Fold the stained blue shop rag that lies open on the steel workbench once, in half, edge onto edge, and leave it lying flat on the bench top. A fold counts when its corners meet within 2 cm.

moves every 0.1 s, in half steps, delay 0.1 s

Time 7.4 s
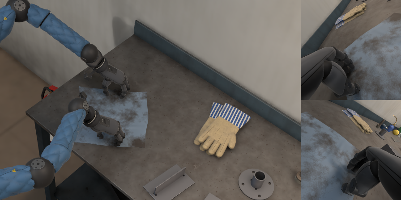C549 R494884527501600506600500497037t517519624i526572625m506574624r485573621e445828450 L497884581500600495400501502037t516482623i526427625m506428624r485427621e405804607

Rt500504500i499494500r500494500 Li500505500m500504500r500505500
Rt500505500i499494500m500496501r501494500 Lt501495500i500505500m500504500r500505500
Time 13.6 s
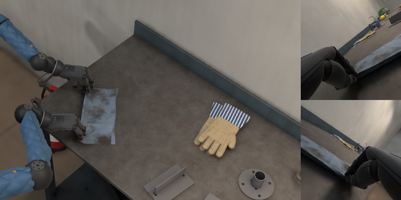C549 R467880528550587504587450495000t514539623i523547624m506552625r487548621e442837453 L470880582550586494413550499000t516462624i524450625m506450624r487452621e363825624

hold
hold
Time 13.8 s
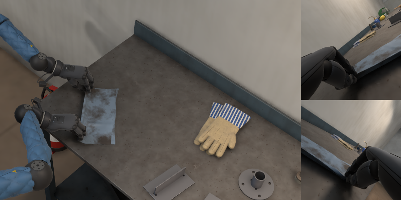C549 R467880528550586504587450495000t514539623i523547624m506552625r487548621e442837453 L470880582550586494413550499000t516462624i524450625m506450624r487452621e363825624

hold
hold
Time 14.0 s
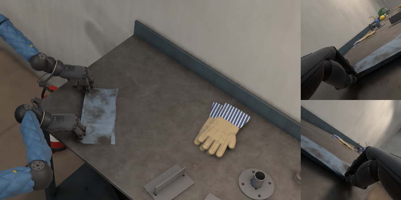C549 R467880528550586504587450495000t514539623i523547624m506552625r487548621e442837453 L470880582550586494413550499000t516462624i524450625m506450624r487452621e363825624

L496496501
R497496497t507531485i499485492m500492495r500504500 L496494501t505469485i499518491m500507496r500497500
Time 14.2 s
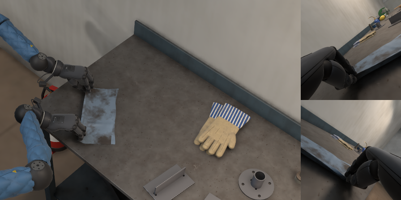C549 R468880528550586504587450495000t514539623i523547624m506552625r487548621e442837453 L470880582550586494413550499000t516462624i524450625m506450624r487452621e363825624

R497494497t504508495i500503499m500505498r499511501 L496494499t502491495i500499499m500493499r499489501
R495494497t503487500i502519501m500514499r498521501 L496494499t501512500i502482501m500481501r498479500
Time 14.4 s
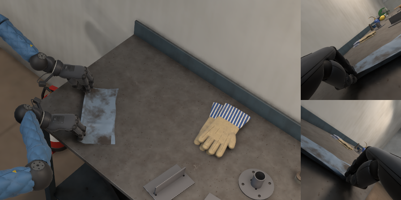C549 R467880528550586504587450495000t513540623i524548624m506553625r487550621e442837453 L470880582550586494413550499000t516462624i524450625m506450624r487451621e362825624

R493492497t503480501i502522501m500518500r498522500 L492492500t501519500i502478500m500478501r498479500
R489490498500500502500t503476502i502522500m500517501 L487490499500500502500t500521501i502479499
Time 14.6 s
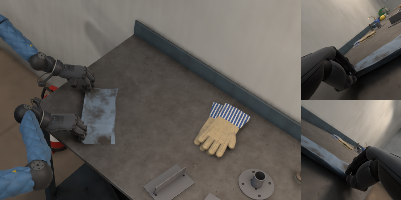C549 R467880528550587503587450495007t516536622i524558624m506561624r486563622e442837453 L470879582550586494413550499009t517465623i525441625m506438624r486437622e362826624

R482484500t501488500i501512499m500509500 L481484498t500511500i501490499r499493499
R477474499501500504500t500497500i500504500 L475474498501500504500t500503500
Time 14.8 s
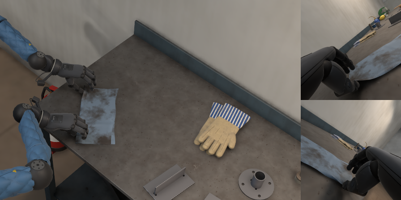C549 R466879528549587503587451495035t517520624i526572625m506572625r485573621e442837453 L468878582549587494413549499035t517479623i526428624m506428625r485428622e360827624

R475456498500498508500 L475456498500500508500
R477438497500498510500 L479438499500500510500
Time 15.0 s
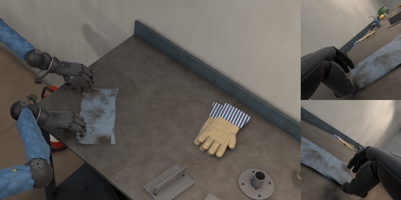C549 R463876528548588504588453495038t517519624i526574624m506573624r485574621e442836454 L465875582548588494412548499037t517481623i526426624m506427625r485427621e356829624

R485420497501500514500e506442499 L483420498501502514500
R489410498500500516500e504412499 L487408497502502516500
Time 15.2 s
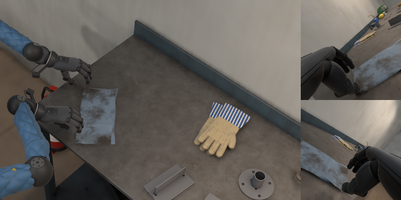C549 R461868528543590504590457495037t517520624i526573625m506573624r485574621e443832453 L463868582544590494410544499037t517480623i526426624m506427625r485427621e353831624

R493420497499498515500e500408498 L491418496499502515500
R495438497500500510500e497426495 L495438495499502513500
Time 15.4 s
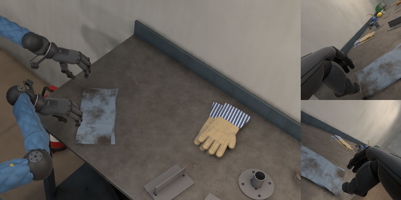C549 R460858528538592504592462496037t517520624i526573625m506573624r485574621e443823453 L462858582538592495408538500037t517480623i526426624m506427625r485427621e353830624

R498464499499500506500e496458499 L497464497
Re498488500
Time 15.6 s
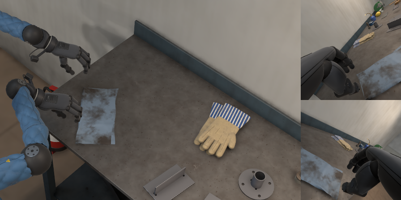C549 R459853528535594504594465496037t517520624i526573625m506573624r485574621e443814452 L462853582534594494406534501037t517480623i526426624m506427625r485427621e355828624

hold
hold
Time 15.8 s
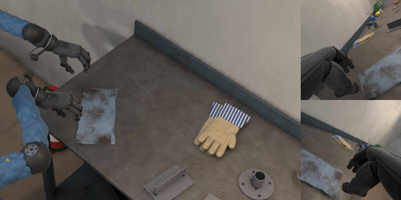C549 R459853528534594504594466496037t517520624i526573625m506573624r485574621e443812452 L462852582534594494406534501037t517480623i526426624m506427625r485427621e355828624

hold
hold
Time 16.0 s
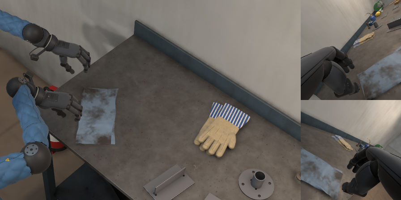C549 R459853528534594504594466496037t517520624i526573625m506573624r485574621e443812452 L462852582534594494406534501037t517480623i526426624m506427625r485427621e355828624

R497496497
R497494495
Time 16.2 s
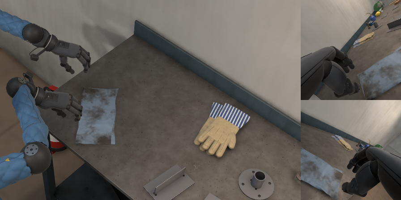C549 R459853528534594504594466496037t517520624i526573625m506573624r485574621e443812452 L462852582534594494406534501037t517480623i526426624m506427625r485427621e355828624

hold
hold
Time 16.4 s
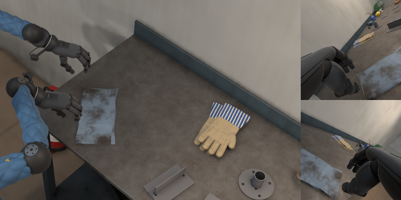C549 R459852528534594504594466496037t517520624i526573625m506573624r485574621e443812452 L462852582534594494406534501037t517480623i526426624m506427625r485427621e355828624

hold
hold
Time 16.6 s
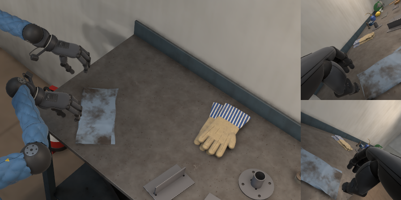C549 R459852528534594504594466496037t517520624i526573625m506573624r485574621e443812452 L462852582534594494406534501037t517480623i526426624m506427625r485427621e355828624

hold
hold
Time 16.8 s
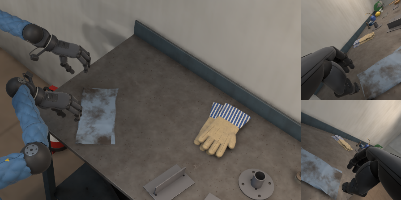C549 R459852528534594504594466496037t517520624i526573625m506573624r485574621e443812452 L462852582534594494406534501037t517480623i526426624m506427625r485427621e355828624

hold
hold
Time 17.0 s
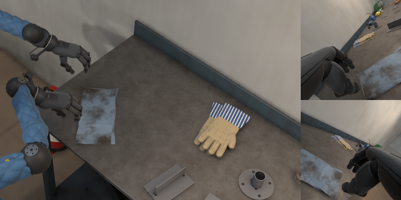C549 R459852528534594504594466496037t517520624i526573625m506573624r485574621e443812452 L462852582534594494406534501037t517480623i526426624m506427625r485427621e355828624

hold
hold
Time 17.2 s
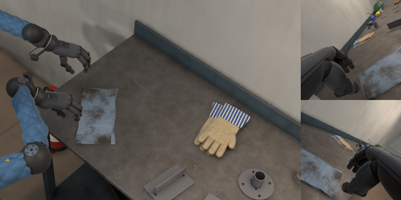C549 R459852528534594504594466496037t517520624i526573625m506573624r485574621e443812452 L462852582534594494406534501037t517480623i526426624m506427625r485427621e355828624

hold
hold
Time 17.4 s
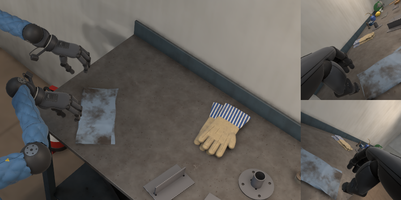C549 R459852528534594504594466496037t517520624i526573625m506573624r485574621e443812452 L462852582534594494406534501037t517480623i526426624m506427625r485427621e355828624

hold
hold
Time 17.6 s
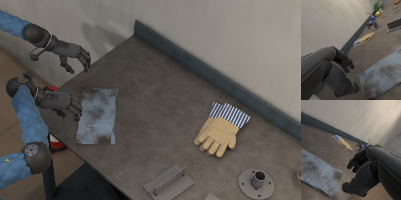C549 R459852528534594504594466496037t517520624i526573625m506573624r485574621e443812452 L462852582534594494406534501037t517480623i526426624m506427625r485427621e355828624

hold
